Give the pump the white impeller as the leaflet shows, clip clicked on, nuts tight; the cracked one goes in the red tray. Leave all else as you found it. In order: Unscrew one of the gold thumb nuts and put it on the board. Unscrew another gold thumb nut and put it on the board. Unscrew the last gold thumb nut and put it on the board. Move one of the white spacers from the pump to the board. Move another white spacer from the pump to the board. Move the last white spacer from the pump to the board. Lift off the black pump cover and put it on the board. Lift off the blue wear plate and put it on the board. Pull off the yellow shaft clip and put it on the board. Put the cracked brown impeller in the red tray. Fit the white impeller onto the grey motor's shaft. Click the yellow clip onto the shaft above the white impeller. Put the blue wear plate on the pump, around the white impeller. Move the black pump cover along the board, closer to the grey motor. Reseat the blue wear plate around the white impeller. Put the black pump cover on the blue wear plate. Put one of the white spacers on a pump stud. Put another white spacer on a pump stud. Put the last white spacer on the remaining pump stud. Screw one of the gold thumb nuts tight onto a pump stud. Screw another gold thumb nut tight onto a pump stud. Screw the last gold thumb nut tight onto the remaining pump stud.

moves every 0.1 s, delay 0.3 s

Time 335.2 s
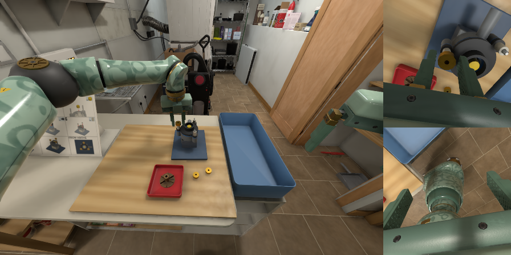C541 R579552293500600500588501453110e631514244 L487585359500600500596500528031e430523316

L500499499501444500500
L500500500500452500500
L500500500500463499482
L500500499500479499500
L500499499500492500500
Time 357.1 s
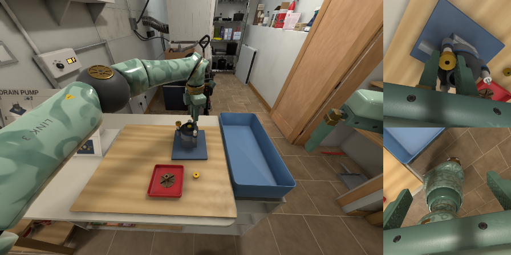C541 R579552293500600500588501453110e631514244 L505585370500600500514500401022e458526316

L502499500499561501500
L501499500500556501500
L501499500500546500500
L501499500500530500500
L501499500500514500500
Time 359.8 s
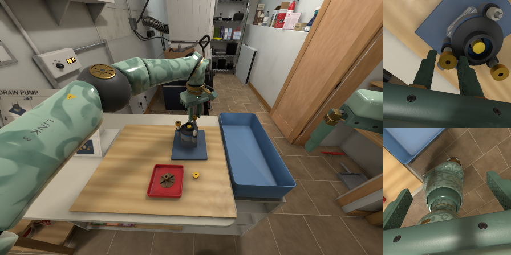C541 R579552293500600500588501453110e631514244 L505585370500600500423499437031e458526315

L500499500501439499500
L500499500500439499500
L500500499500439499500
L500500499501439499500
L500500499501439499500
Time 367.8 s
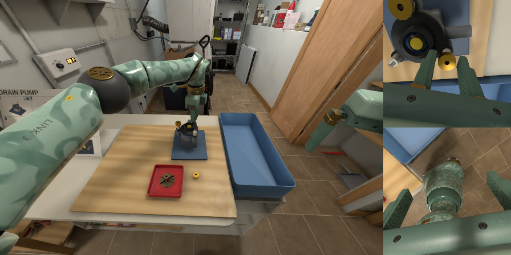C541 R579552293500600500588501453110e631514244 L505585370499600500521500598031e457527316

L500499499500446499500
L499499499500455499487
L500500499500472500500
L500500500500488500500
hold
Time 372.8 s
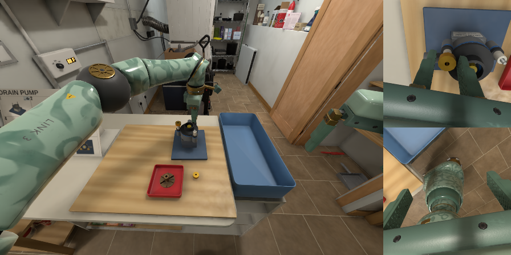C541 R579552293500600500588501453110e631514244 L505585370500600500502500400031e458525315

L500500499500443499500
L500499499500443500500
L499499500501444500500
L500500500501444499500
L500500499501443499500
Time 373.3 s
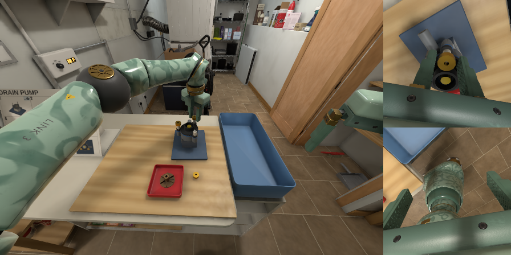C541 R579552293500600500588501453110e631514244 L505585370500600499588500452031e458526315

L499500499500443499500
L499499499500443500500
L500499500501443500500
L500499500501443499500
L500500499501443499500
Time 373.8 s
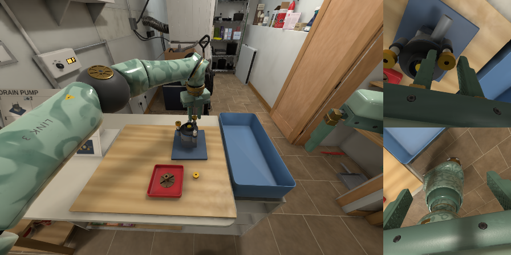C541 R579552293500600500588501453110e631514244 L505585370500600500590500543031e457526316

L499500499500444499500
L500499499500450499500
L500499500500458500482e500505500
L500499499500473500500
hold
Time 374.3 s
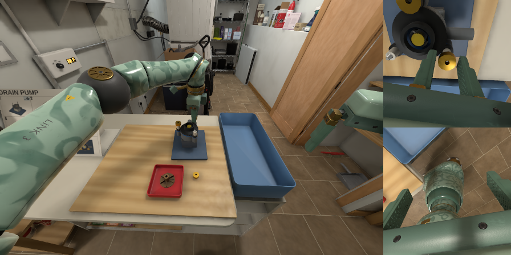C541 R579552293500600500588501453110e631514244 L505585370500600500501500600031e457527316

hold
hold
L499500500500517500500
L500500500500540500500
L499500500500554501500
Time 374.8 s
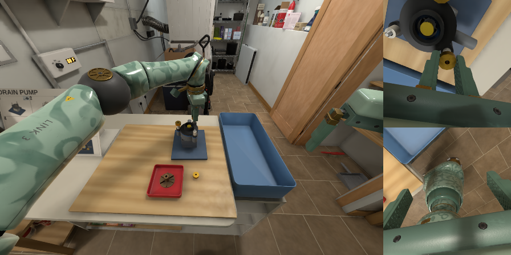C541 R579552292500600500588501452110e631514244 L505585370500600500477500597022e457528316

L499500500500557501500
L499500500500557501500
L500500500499557501500
L500500500499557502500
L500500500500558501500
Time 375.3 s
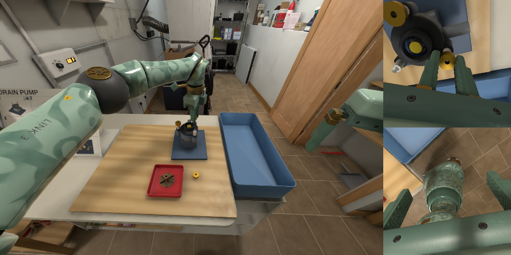C541 R579552292500600501588501453110e631514244 L505585370500600500563500578022e456527316

L500500501500558501500
L500500501500558501500
L500500501500558501500
L500500501500557501500
L500500501500557501500
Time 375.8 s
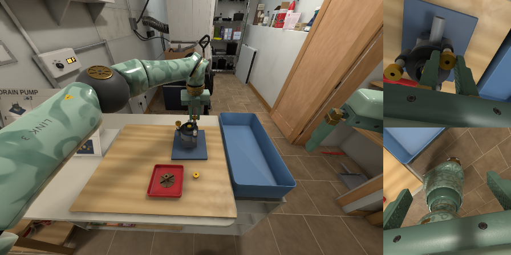C541 R579552292500600501588501453110e631514244 L505585369500600499600500494022e457526316

L501500501500557501500
L501500500500548501500
L501500500501535501500
L501500500501527501500
L501500500500524501500
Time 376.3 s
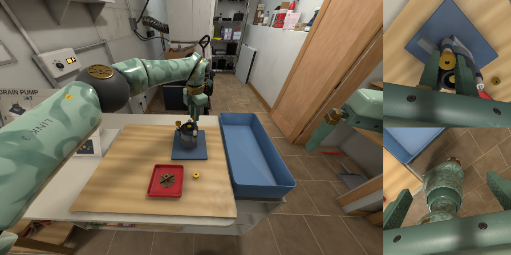C541 R579552292500600501588501453110e631514244 L505585370500600499546499411022e458526316

L501500500500524500500
L501500500500524500500
L501500500500524500500
L501500500500524500500
L501500500500517500500
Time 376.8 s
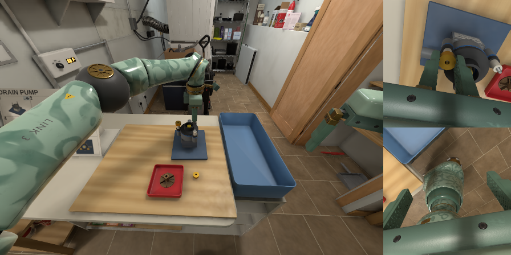C541 R579552292500600501588501453110e631514244 L505585370500600500499500400022e458526316

L501500500500508500500
hold
hold
L501500500501501500512
hold
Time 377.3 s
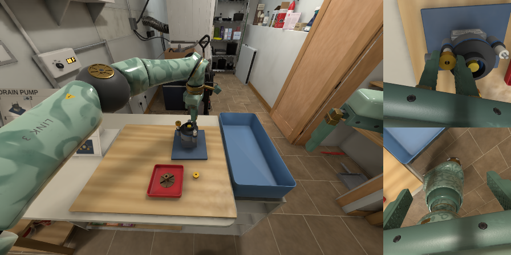C541 R579552292500600501588501453110e631514244 L505585370500600499472499404022e458526316

L501500500500501500500
L500499499
L500496499
L499488499
L500481495501495500500
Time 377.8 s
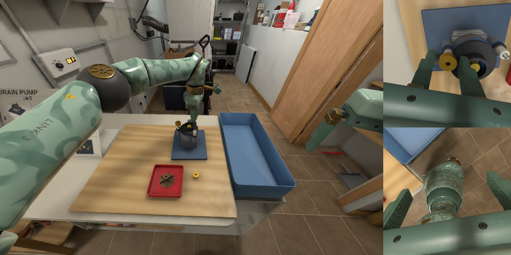C541 R579552292500600500588501453110e631514244 L505585370500600499471499404034e458526315

L500477482501482500500
L500480467500469499500
L500488452500459499500
L501496443499453499500
L501499438499450499500
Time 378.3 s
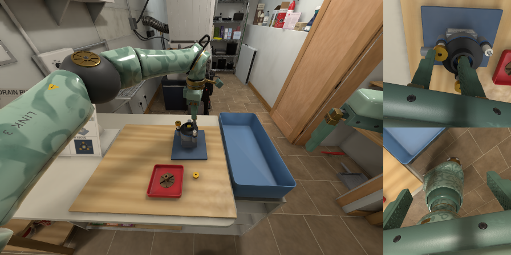C541 R579552292500600500588501453110e631514244 L505577365499600501488500401034e454520315

L501501438499449499500
L500507441499448499500
L500515447499448499500
L501528457499448499500
L501539467499450499500
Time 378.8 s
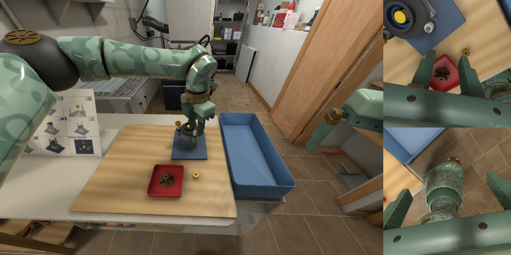C541 R579552292499600500588501453110e631514244 L505576335500600501568501427034e438513314

L500546480499456499500e500536508
L499545490499464500500
L500537496499474500500
L500527498500482500500
L500517499500489499500
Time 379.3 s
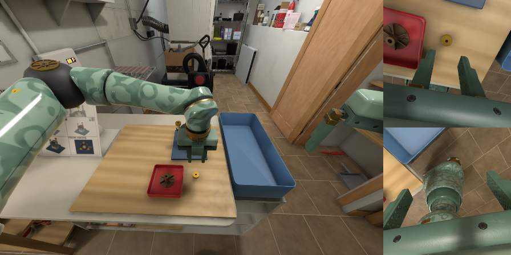C541 R579553293500600501588501453110e631514244 L505597318500600500599500511034e435528317

L500510499500494499500
L499504500500497500500
hold
hold
hold
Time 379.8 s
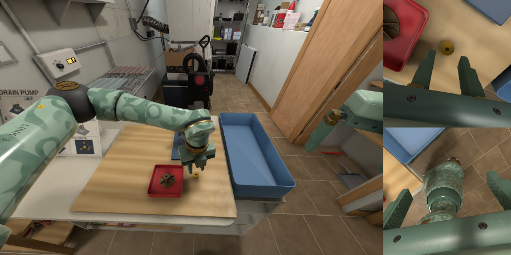C541 R579553293500600501588501453110e631514244 L505606318500600500595500531034e435535318

L500508499
L500517499
L500522499
L500522500
L500517500
L500510499
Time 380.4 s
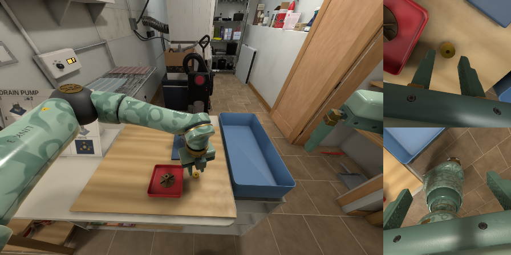C541 R579553293500600501588501453110e631514244 L505609318500600500595501531034e436537318

L500504499
hold
hold
L500499499500500500484
hold
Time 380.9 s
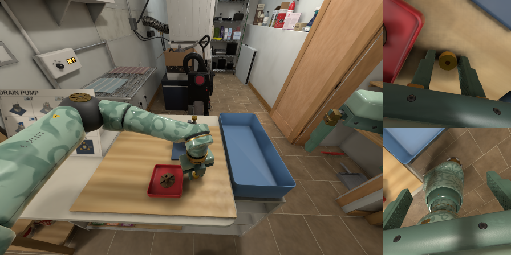C541 R579553293500600500588501453110e631514244 L505617318500600500595500531034e436542318

hold
L500500500
L500500500500500500495
hold
L500501500
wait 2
L500492500
L500481500500499500500
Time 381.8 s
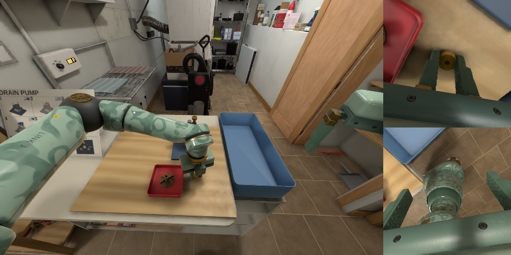C541 R579553293500600501588501453110e631514244 L505617318499600500595501531022e437542318

L500465500500493500500
L500453499500485500500
L500443501500476500500
L500440503500469500500
L500442509500461500500
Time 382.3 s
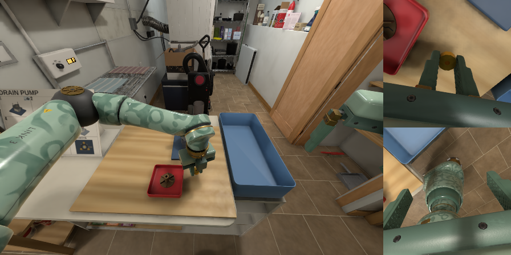C541 R579553293500600500588501453110e631514244 L505604318500600500591500541022e435535318

L500450517500454500500
L500464527500450500500
L500479533500449500500
L500490538500449500500
L500497540501450499500
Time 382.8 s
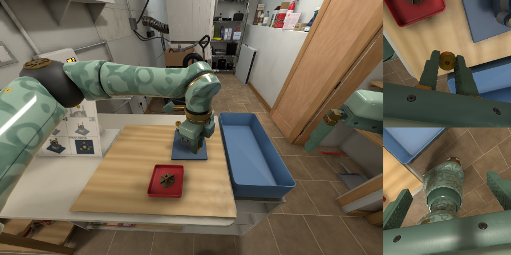C541 R579553293500600501588501453110e631514244 L505577325500600500539500592022e434523316

L500500537501455499500
L500500531501462500500
L500500525501470500500
L500500518501478500500
L499500512501486500500
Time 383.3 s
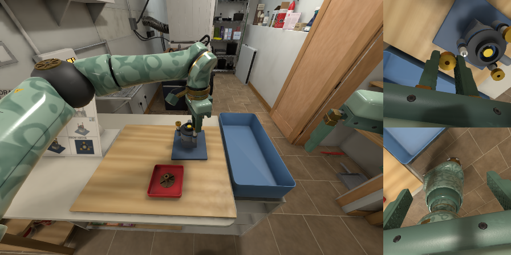C541 R579553293500600500588501453110e631514244 L506574344500600499456501590022e439524317

L500499507501491500500
hold
L500499500
hold
hold
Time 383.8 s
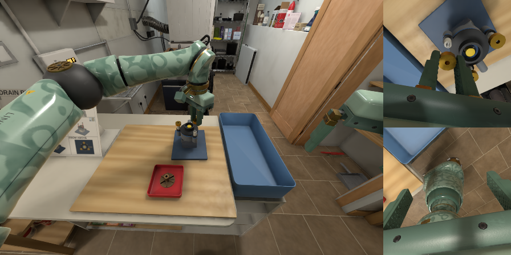C541 R579553293500600500588501453110e631514244 L506575350500600500435500576022e442525317

L500500499
L499502499
L499504499
L498505499
L498505498
L499505498
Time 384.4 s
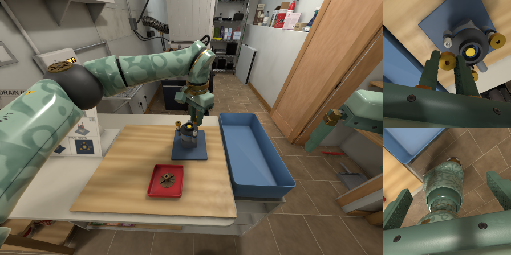C541 R579553293500600500588501453110e631514244 L506575350500600500435500576022e442525317

L499505499
L499505500
L499505500
L500505499
L500505499
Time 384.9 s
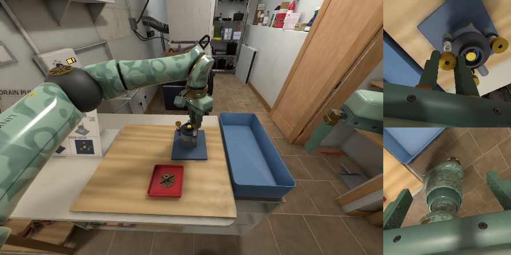C541 R579553293500600500588501453110e631514244 L505578350500600500435500576022e441528318

L500506499
L499506499
L499505499
L500505500
L500505500
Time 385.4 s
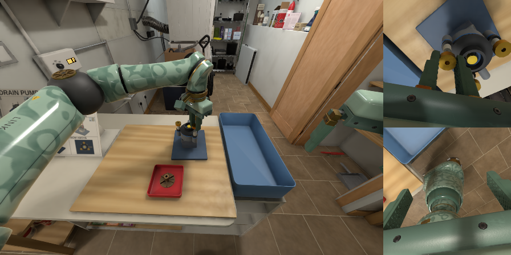C541 R579553293500600500588501453110e631514244 L505581350500600500435500576022e441529318

L500505499
L500504499
L500502499
hold
hold
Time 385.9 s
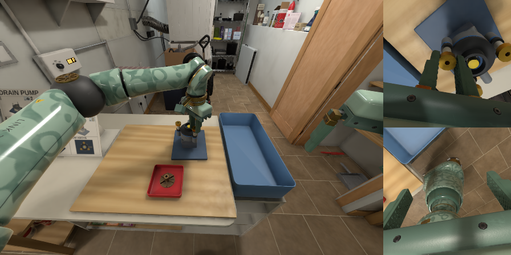C541 R579553293500600500588501453110e631514244 L505584350500600500435500576022e440531318

L500501499500515500500
L500500499500532500500
L500500500500547500500
L500500500499556501500
L500500500500560501500
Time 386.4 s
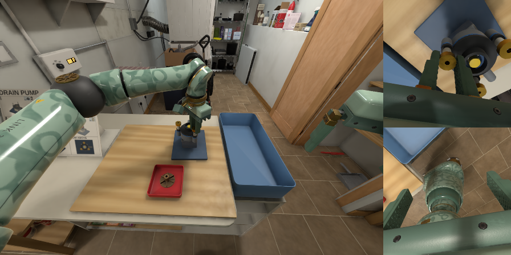C541 R579553293500600500588501453110e631514244 L505585350500600500453500588022e440530318

L500500500500561501500
L499500500500561501500
L499500501500561501500
L500500501500561501500
L500500501501561501500
